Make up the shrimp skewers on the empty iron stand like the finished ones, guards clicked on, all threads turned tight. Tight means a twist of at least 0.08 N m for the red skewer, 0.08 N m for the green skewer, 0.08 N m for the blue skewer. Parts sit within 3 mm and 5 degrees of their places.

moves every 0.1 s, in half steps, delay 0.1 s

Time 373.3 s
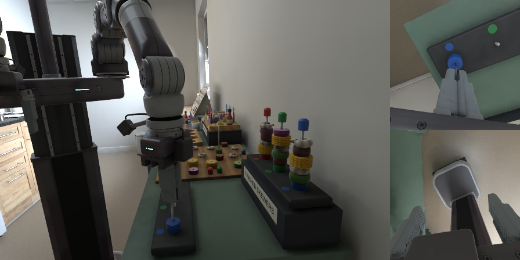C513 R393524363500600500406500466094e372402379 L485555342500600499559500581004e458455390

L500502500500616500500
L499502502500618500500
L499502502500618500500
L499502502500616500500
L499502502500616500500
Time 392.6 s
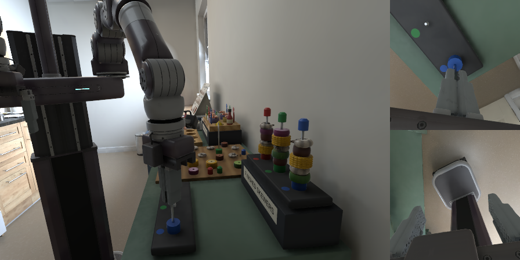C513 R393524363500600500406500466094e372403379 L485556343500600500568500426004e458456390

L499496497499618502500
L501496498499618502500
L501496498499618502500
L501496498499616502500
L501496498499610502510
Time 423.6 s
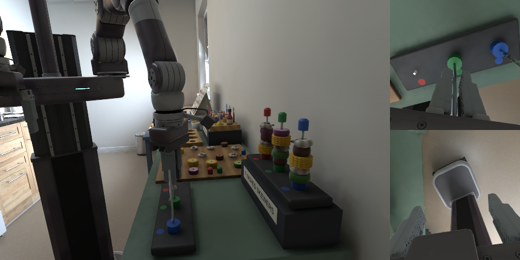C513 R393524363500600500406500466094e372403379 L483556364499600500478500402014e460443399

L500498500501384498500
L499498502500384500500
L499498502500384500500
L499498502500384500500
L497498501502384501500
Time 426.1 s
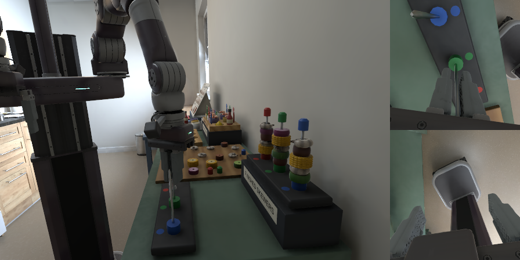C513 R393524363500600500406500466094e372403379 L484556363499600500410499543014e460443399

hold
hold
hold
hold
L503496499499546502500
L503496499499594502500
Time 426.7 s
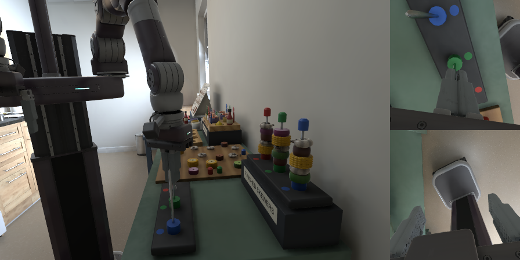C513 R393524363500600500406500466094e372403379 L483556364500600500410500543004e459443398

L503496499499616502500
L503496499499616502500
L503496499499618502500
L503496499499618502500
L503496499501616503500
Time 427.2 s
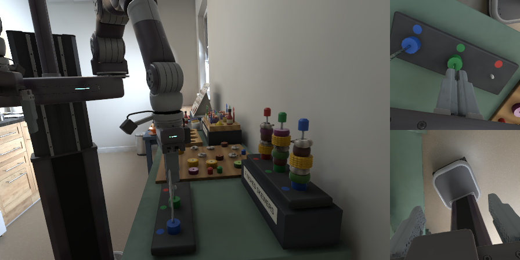C513 R393524363500600500406500466094e372403379 L483556364500600500482500598004e459443399

L503496499501616503500
L503496499499618502500
L503496499499616502500
L504496498499616502500
L504498498499618502500
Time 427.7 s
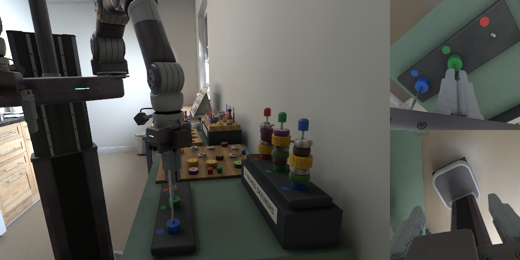C513 R393524363500600500406500466094e372403379 L483556364500600500582500557004e460444399

L504498498499618502500
L502498497499618502500
L502498497497618501500
L501498498499616502500
L501498498499616502500
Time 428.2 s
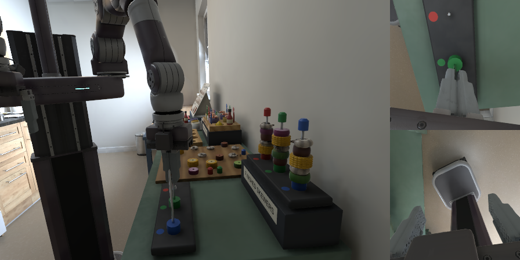C513 R393524363500600500406500466094e372403379 L483556364500600500594500467004e459444398

L501498498498616503500
L501498498498620503500
L501498498499618502500
L501498498499616502500
L501498498499618502500
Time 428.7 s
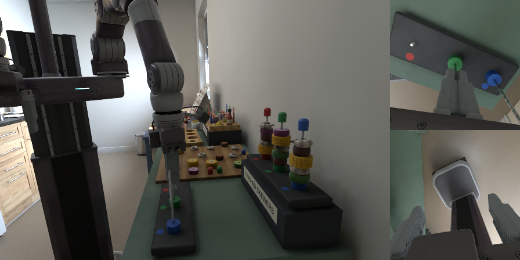C513 R393524363500600500406500466094e372403379 L483556364500600500519500402004e459444399

L501498498499616502500
L501498498499610502510
L500498500501570503500
L499498502502530501500
hold
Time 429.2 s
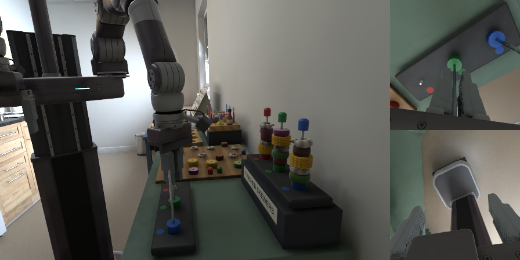C513 R393524363500600500406500466094e372403379 L483556363500600500433500425014e460444399

L499496502500492500500
L499498502500452500500
L499498502500412500500
L499498502500390500500
L499498502500384500500
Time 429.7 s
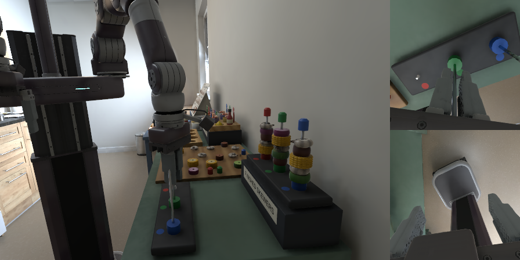C513 R393524363500600500406500466094e372403379 L484556363499600500458500409014e460444399

L497498501501384498500
L497498501501384498500
L497496501501384498500
L499496502502386501500
L499498502502386501500
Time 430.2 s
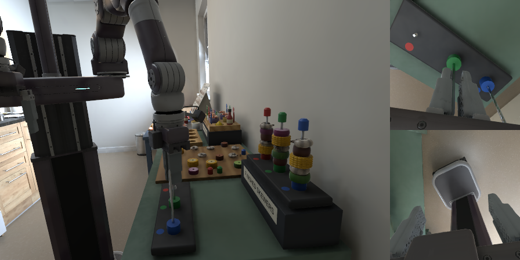C513 R393524363500600500406500466094e372403379 L483556363500600500558500418014e460443399

L500498500500384500500
L500498500501384498500
L499498502501386498500
L499498502500386500500
L497498501500384500500
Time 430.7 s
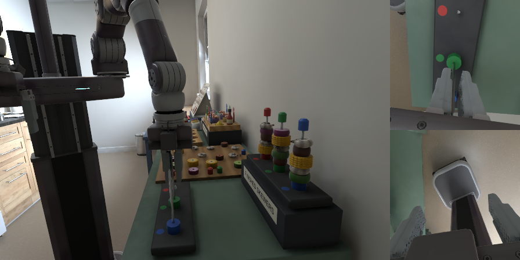C513 R393524363500600500406500466094e372403379 L484556363500600500600500508014e460444399

L499498502500384500500
L499498502503386499500
L499498502502384501500
L497498501500384500500
L499498502501384498500
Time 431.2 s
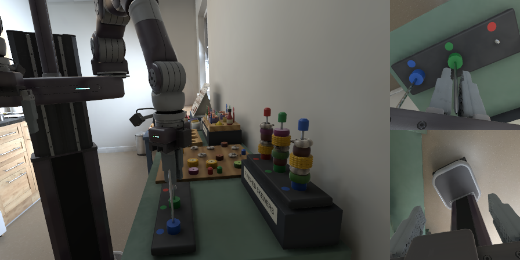C513 R393524363500600500406500466094e372403379 L484556363499600500543500590014e460444399

L499498502501384498500
L497498501500384500500
L497498501500384500500
L499498502501384498500
L499498502501392498500
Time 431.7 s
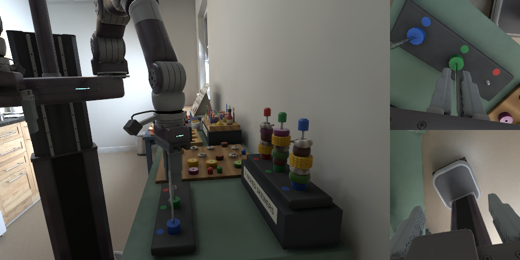C513 R393524363500600500406500466094e372403379 L484556363499600500443500582014e460444399

L499498502500432500500
L499498502500474500500
hold
L497498501500500500486
hold
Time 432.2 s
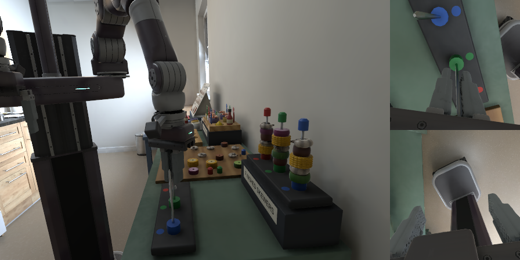C513 R393524363500600500406500466094e372403379 L484556363499600500410499543014e460444399

L499498502
hold
hold
hold
hold
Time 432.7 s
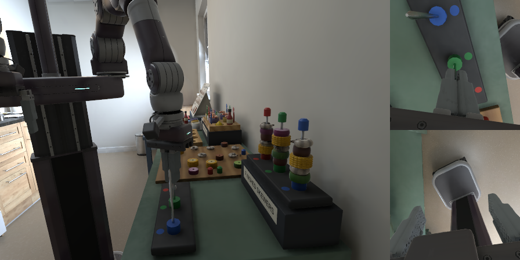C513 R393524363500600500406500466094e372403379 L483556363500600500410500543004e459444398

L503496499499548502500
L503496499499594502500
L503496499498614503500
L503496499498618503500
L504496498499618502500
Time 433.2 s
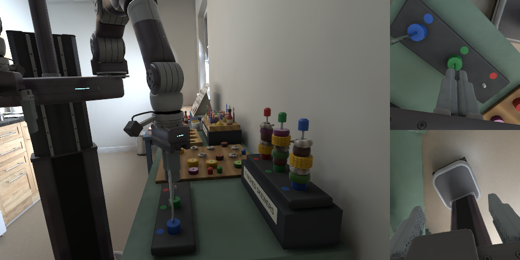C513 R393524363501600500406500466094e372403379 L483556364500600500452500588004e459443398

L504498498499618502500
L504498498499618502500
L504498498499616502500
L504496498499616502500
L505496496499616502500
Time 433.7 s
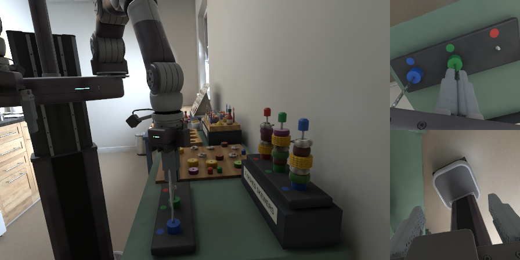C513 R393524363500600500406500466094e372403379 L483556364500600500561500580004e460443399

L505496496499618502500
L505496496499618502500
L505496496497616501500
L503498495497618501500
L503498495497618501500
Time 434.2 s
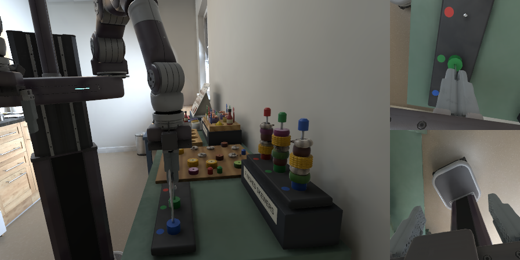C513 R393524363500600500406500466094e372403379 L483556364500600500599500487004e460444399

L503498495497616501500
L503498495499618502500
L502498497498616503500
L502498497498618503500
L502498497499616502500
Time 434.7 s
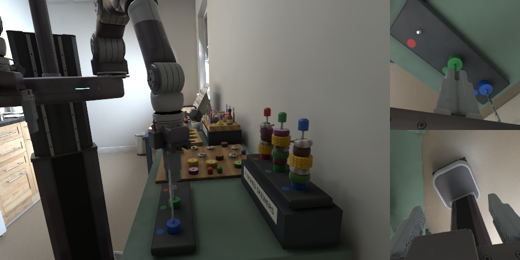C513 R393524363500600500406500466094e372403379 L483556364500600500539500408004e460444399

L502498497499618502500
L501498498499616502500
L501498498499616502500
L501498498499610502510
L501498498499572502500
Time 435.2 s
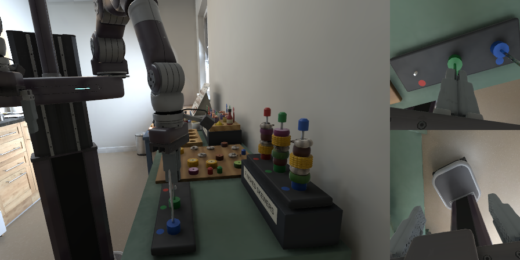C513 R393524363500600500406500466094e372403379 L483556363500600500441500419005e460444399

hold
hold
L498496503500494500500
L498496503500454500500
L499498502500412500500
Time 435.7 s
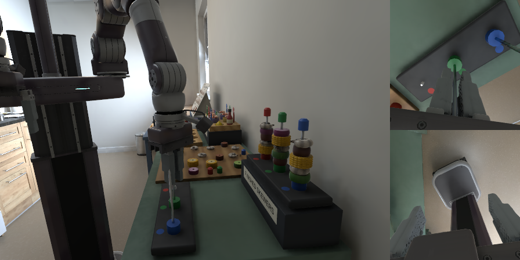C513 R393524363500600500406500466094e372403379 L484556363499600499442499419014e460444399

L500498500503390499500
L498498499503384499500
L497498501501386498500
L499498502500384500500
L499498502500384500500
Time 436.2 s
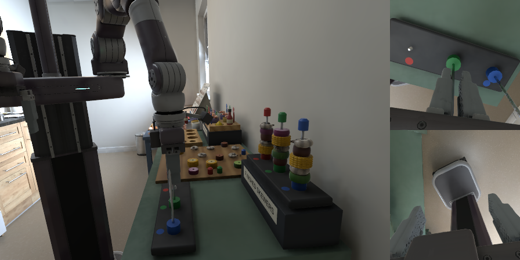C513 R393524363500600500406500466094e372403379 L484556363500600500529500404014e460444399

L499498502500386500500
L499498502503386499500
L499498502503384499500
L497498501500384500500
L497498501500384500500
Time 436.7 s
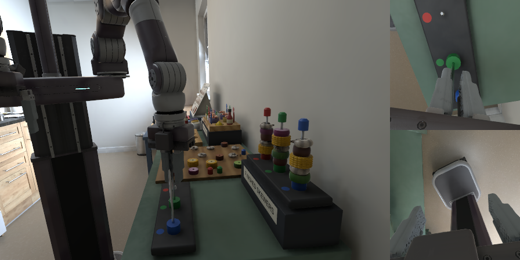C513 R393524363500600500406500466094e372403379 L484556363500600500597500477014e460444399

L499498502502386501500
L499498502502386501500
L499498502501384498500
L499498502501384498500
L499498502500386500500
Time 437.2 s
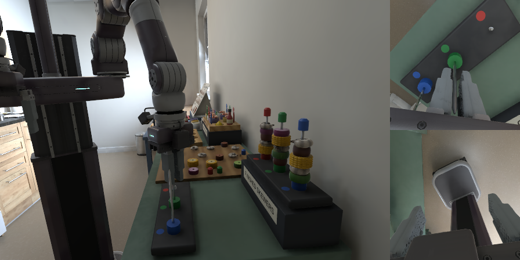C513 R393524363500600500406500466094e372403379 L484556363500600500569500573014e460444399

L499498502500384500500
L499498502502384501500
L497498501502384501500
L499498502501384498500
L499500502501386498500
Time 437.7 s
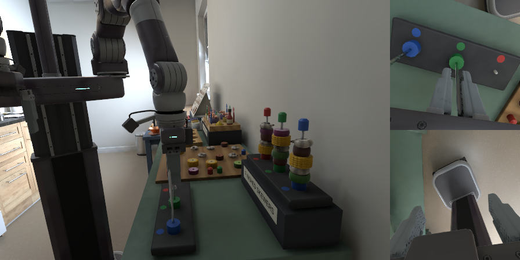C513 R393524363500600500406500466094e372403379 L484556363499600500471500596014e460444399

L497498501500386500500
L497498501500392500500
L498498503501430498500
hold
L499498502500496500500
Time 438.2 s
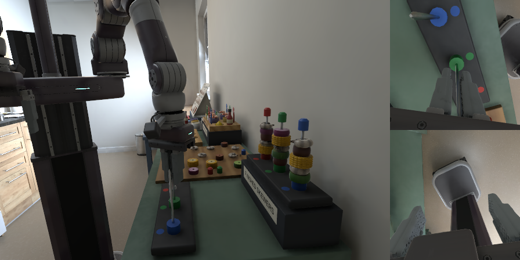C513 R393524363500600500406500466094e372403379 L484556363500600500410500544014e460444399

L499498502500500500486
hold
hold
hold
L504496498
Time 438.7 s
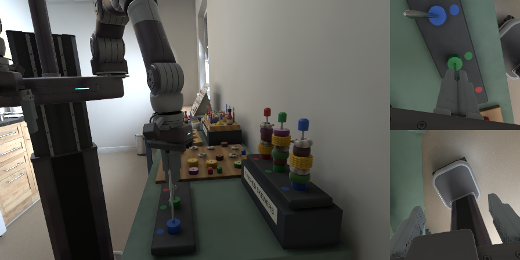C513 R393524363501600500406500466094e372403379 L483556364500600500410500543004e460444398

hold
hold
L504496498498548503500
L504496498496594502500
L504496498496614502500
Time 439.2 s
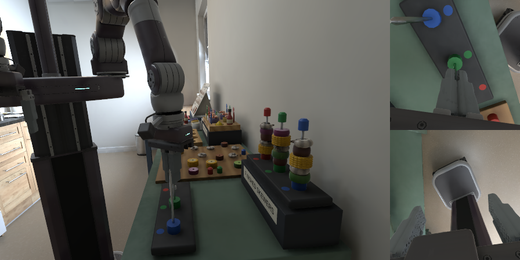C513 R393524363500600500406500466094e372403379 L483556364500600500422500562004e460444398

L504498498497616501500
L504498498499616502500
L504498498499616502500
L504496498499616502500
L504496498499618502500
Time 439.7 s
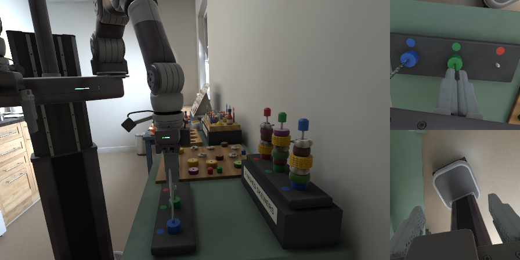C513 R393524363501600500406500466094e372403379 L483556364500600500513500599004e460444398

L504496498499618502500
L504496498499618502500
L505496496499616502500
L505496496499616502500
L505496496497618501500
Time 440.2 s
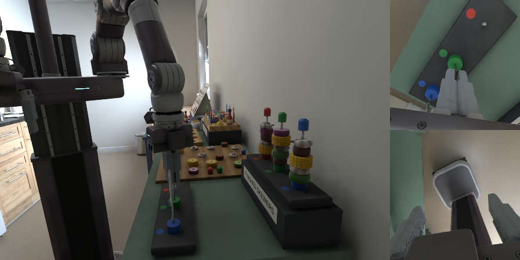C513 R393524363501600500406500466094e372403379 L483556364499600500592501539004e460444399

L505498496497618501500
L505498496497616501500
L505498496497618501500
L502498497497618501500
L502498497496618502500
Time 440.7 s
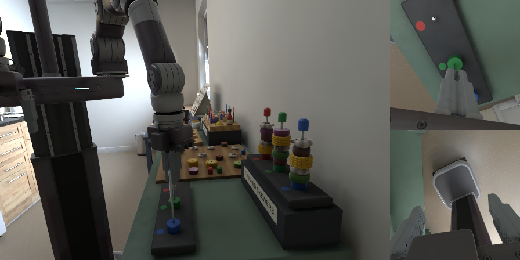C513 R393524363501600500406500466094e372403379 L483556364500600500573500431004e460444398

L504498498498618503500
L504498498499618502500
L504498498499616502500
L504498498499616502500
L504498498499616502500
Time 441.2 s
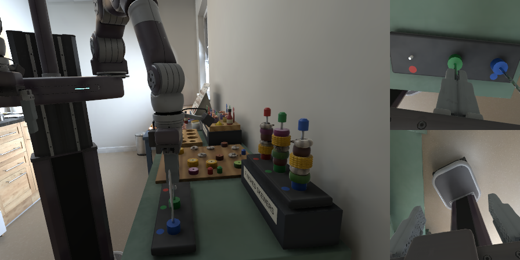C513 R393524363501600500406500466094e372403379 L483556364500600500477500403004e460444399

L504498498497610501500
L504498498497572501500
L504498498499528502500
hold
hold
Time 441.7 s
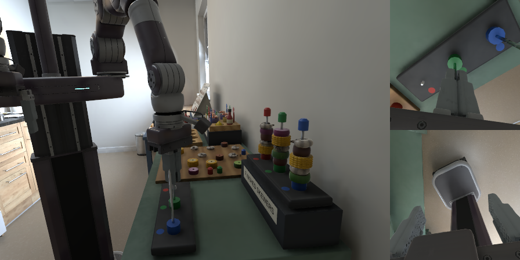C513 R393524363501600500406500466094e372403379 L483556364499600500432500427004e460444399

L504498498498500499535
L504498498498496499500
L503498499500466500500
L503496499502434501500
L500496500500418500500
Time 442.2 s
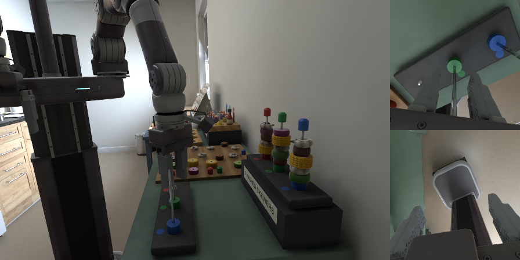C513 R393525362500600500406500466094e372403379 L484556363500600500445500417039e460444399

L499498502499416497500
L498496503498416485500
L498496503502416471500
L499498502506414464500
L499502502512416463500
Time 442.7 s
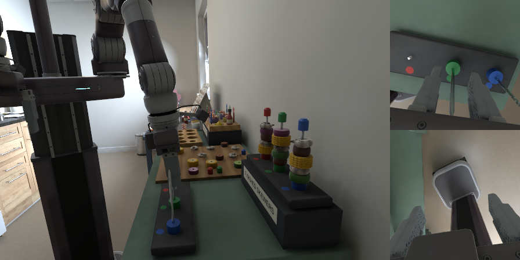C513 R393524363500600500406500466094e372403379 L484556363515599505525501403039e455444396

L499514502518414464500
L499528502520420468500
L499550502514450478500
L498564503505480492500
L498554503
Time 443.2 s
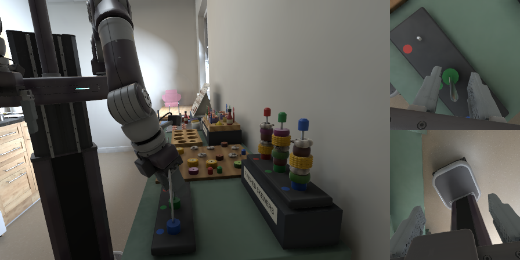C513 R393525362500600500406500466094e372403379 L484564363528592529571500430039e449458390

L500532504498500499461
L499512502498502499500
hold
hold
L503502495497504501500
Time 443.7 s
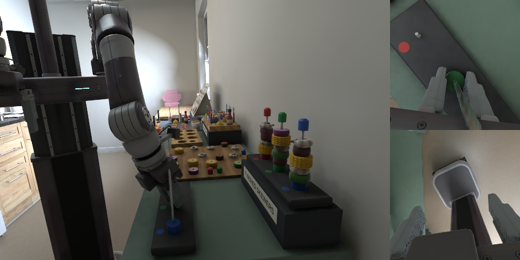C513 R393524363501600499406500466094e372403379 L484570364528591530571501430027e449466389

L503502495497516501500
L504502493497530501500
L504502493497540501500
L503502495497542501500
L502502494497540501500
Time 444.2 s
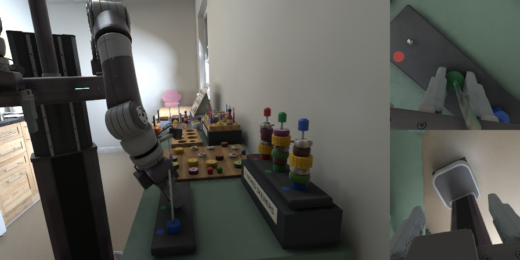C513 R393524363501600499406500466094e372403379 L484570364534591523555501416027e448463389

L502502494497540501500
L502502494499542502500
L502502494499542502500
L500502496499542502500
L500500496499542502500
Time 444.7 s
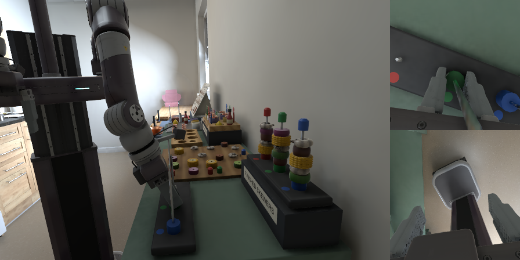C513 R393524363501600499406500466094e372403379 L484570364540591509522500403027e447459391

L500500496499540502500
L500500496499542502500
L500500496497542501500
L498500496497538501500
L498498496499526502500
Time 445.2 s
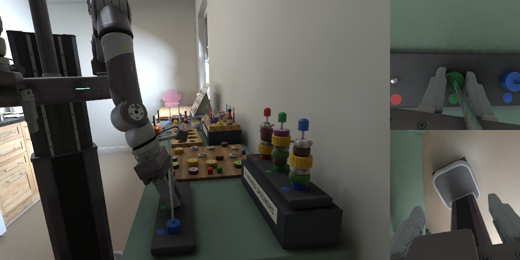C513 R393524363500600500406500466094e372403379 L484570363540591493484499401027e447457396

hold
hold
L499498497500502500512
hold
hold
